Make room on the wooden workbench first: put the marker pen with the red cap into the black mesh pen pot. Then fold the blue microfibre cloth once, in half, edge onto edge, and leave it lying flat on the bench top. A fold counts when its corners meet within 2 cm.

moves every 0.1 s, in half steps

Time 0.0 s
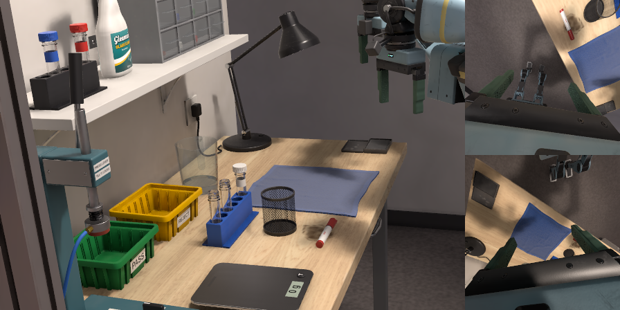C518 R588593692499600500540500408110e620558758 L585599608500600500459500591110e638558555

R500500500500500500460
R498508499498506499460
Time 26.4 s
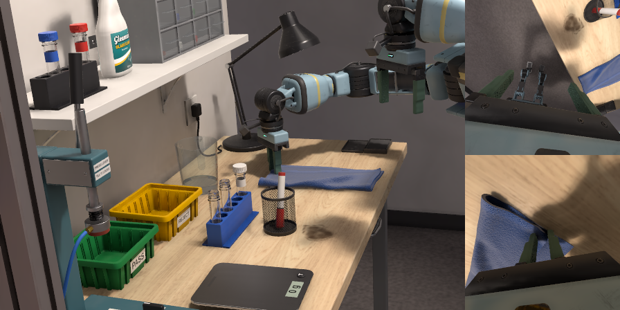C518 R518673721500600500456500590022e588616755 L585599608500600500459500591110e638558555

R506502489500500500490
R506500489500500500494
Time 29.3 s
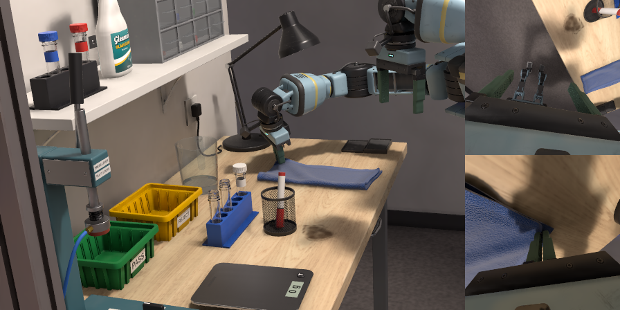C518 R523670736513594531460476588006e586615752 L585599608500600500459500591110e638558555

R494498515
R494490515
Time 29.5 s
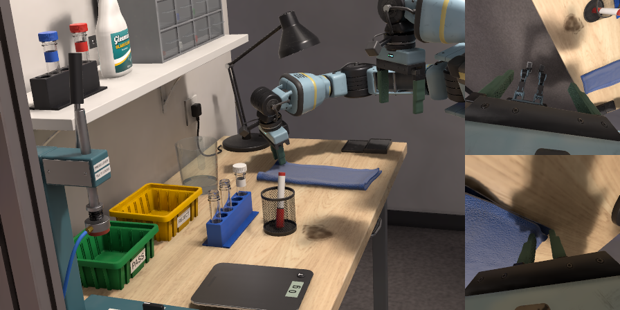C518 R522670738513594531460476588034e586615752 L585599608500600500459500591110e638558555

R498470508
R508450502500500500526
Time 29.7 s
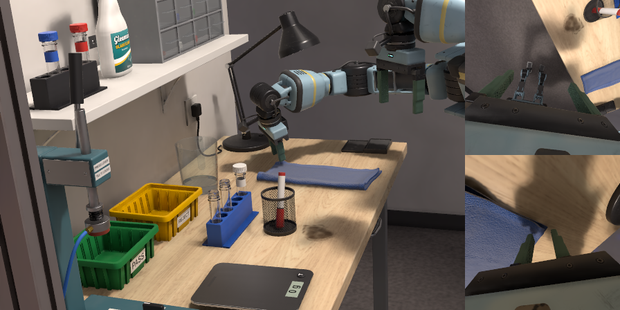C518 R522665738513594531460476588041e586614753 L585599608500600500459500591110e638558555

R535444503495500502500
R565446506491500504500
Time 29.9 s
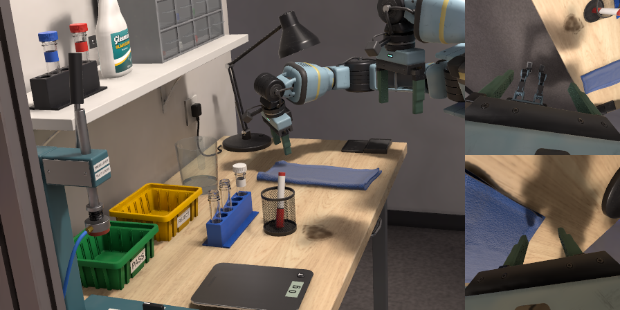C518 R527659739512595529460478589060e589612756 L585599608500600500459500591110e638558555

R587460511490500506500
R597474510488502505500
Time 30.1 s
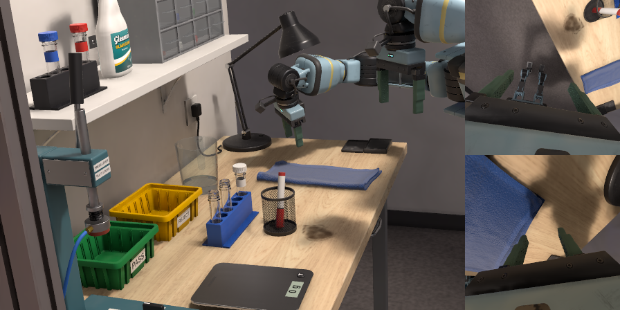C518 R537655740510596525461480590060e597610763 L585599608500600500459500591110e638558555

R600484509486502504500
R600484509486502504500
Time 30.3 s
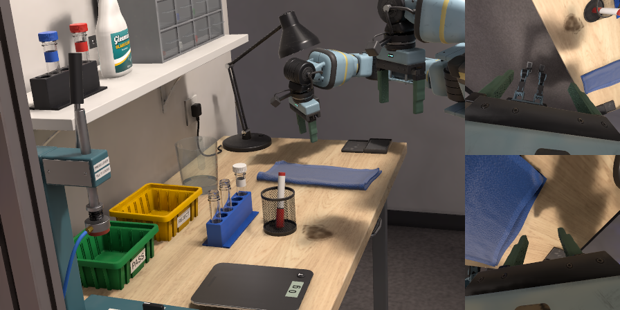C518 R548654742508598520461484591060e607608770 L585599608500600500459500591110e638558555

R602482510486502504500
R602482510486502504500
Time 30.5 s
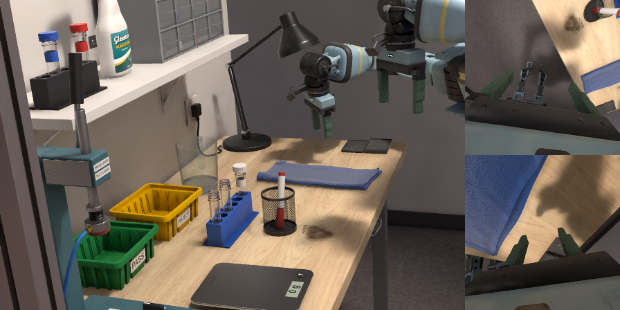C518 R559652743506599515462488592060e618605775 L585599608500600500459500591110e638558555

R602484510486502504500e614484533
R599484511485502506500e615492522
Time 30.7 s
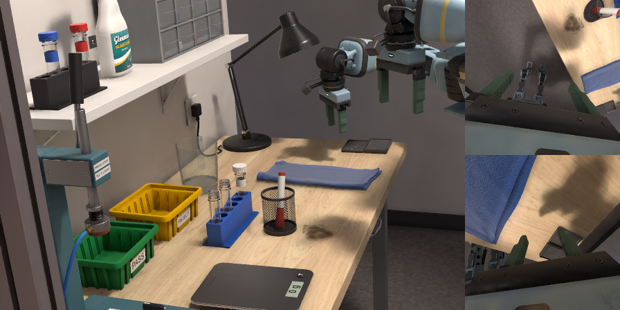C518 R570650744504599510463492593060e631603779 L585599608500600500459500591110e638558555

R599484511485502506500e618500514
R597484510486502504500
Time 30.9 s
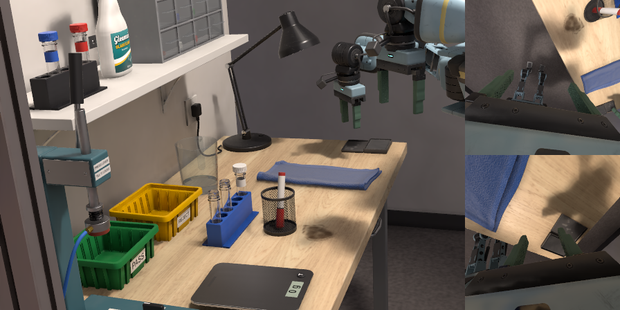C518 R581648746502600505464496593060e644603781 L585599608500600500459500591110e638558555

R583486507489500503500
R563490505492500502500
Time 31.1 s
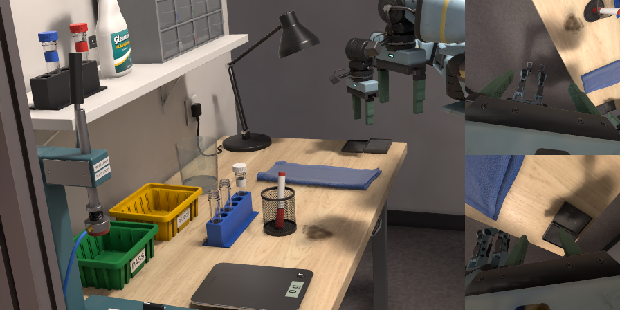C518 R590647747500600502464499593060e656603781 L585599608500600500459500591110e638557555

R533494502
hold
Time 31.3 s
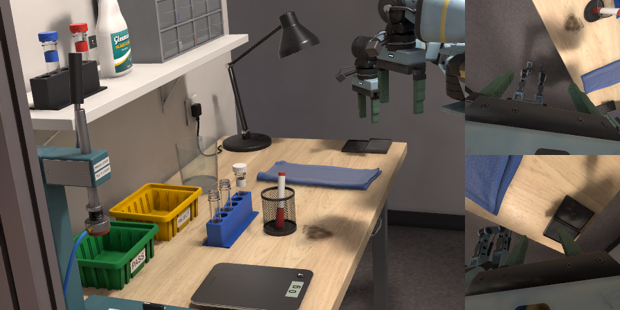C518 R592646747500600500464500593060e661603780 L585599608500600500459500591110e638557555

hold
hold
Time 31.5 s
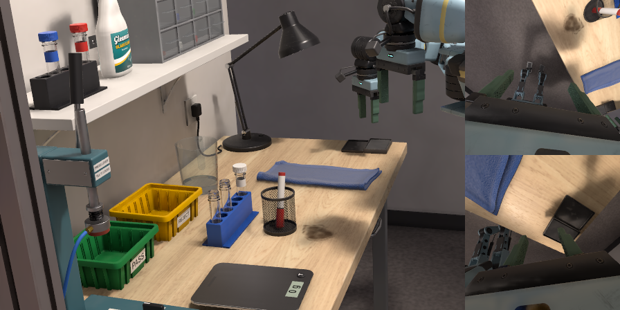C518 R592646747500600500464500593060e661603780 L585599608500600500459500591110e638557555

hold
hold
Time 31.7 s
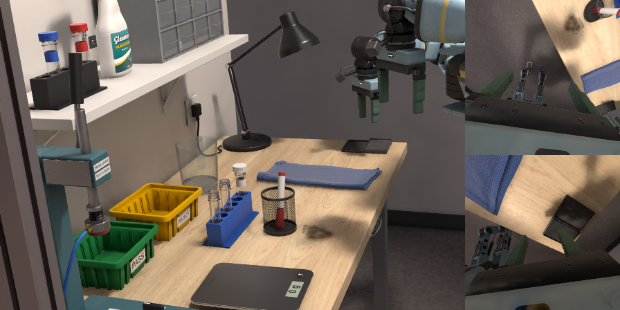C518 R592646747500600500464500593060e661603780 L585599608500600500459500591110e638557555

R500500500
hold
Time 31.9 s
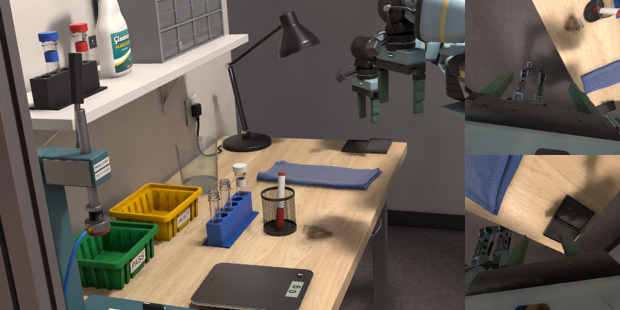C518 R592646747500600500464500593060e661603780 L585599608500600500459500591110e638557555

hold
hold
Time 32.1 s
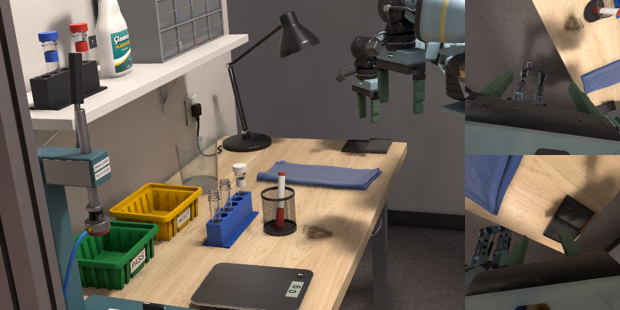C518 R592646747500600500464500593060e661603780 L585599608500600500459500591110e638557555

done
